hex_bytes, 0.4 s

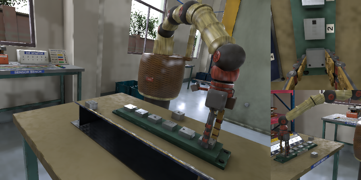R 283 273 468, 1 100 0, 66 -1 75, 46. Base. Camera 1176, 3 26 97, 99 -10 0

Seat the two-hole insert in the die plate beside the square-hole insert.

7F780081C8008008008EF800800800
